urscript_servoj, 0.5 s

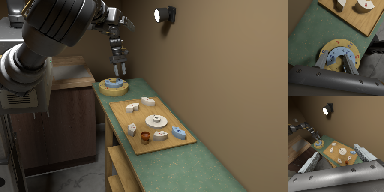R joints 146 48 -89 141 -49 4 -26, 395 -97 584, 57 66 -50, 78 -62 7, 110. L joints 90 65 -108 68 -63 25 -146, 523 550 127, 13 -33 -94, -89 -45 3, 49. Torso joints 870. Base. Camera 246 -1031 797, 24 85 -46, 97 -24 6
servoj([2.5498, 0.8293, -1.5466, 2.4655, -0.8620, 0.0658, -0.4561]) # right
rq_move(0) # right
servoj([1.5624, 1.1262, -1.8891, 1.1855, -1.0942, 0.4378, -2.5472]) # left
rq_move(141) # left
set_torso([0.870])
set_base([0.000, 0.000, 0.0000])

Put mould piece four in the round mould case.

servoj([1.5019, 1.2034, -1.7630, 1.4390, -1.0310, 0.1786, -2.0179]) # left
set_base([0.000, 0.000, -0.0001])
